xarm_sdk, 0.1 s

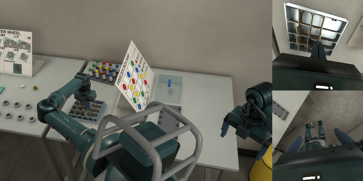R 328 -128 447, 0 0 -100, 0 -100 0, 110. L 260 681 61, 0 1 -100, 53 -85 0, 1. Base. Camera -228 -261 1122, 50 54 -68, 72 -69 -2
right.set_servo_cartesian([328.1, -128.5, 446.8, -180.0, 0.0, 0.0])
right.set_gripper_position(850)
left.set_servo_cartesian([259.7, 680.9, 61.0, -179.7, -0.2, 32.2])
left.set_gripper_position(8)
base.move(0.0, 0.0, 0.0)

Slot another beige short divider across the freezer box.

right.set_servo_cartesian([328.2, -128.4, 446.7, -180.0, 0.0, 0.0])
left.set_servo_cartesian([259.7, 680.9, 55.0, -179.7, -0.1, 32.2])
left.set_gripper_position(1)
base.move(-0.2, 0.1, 0.0)
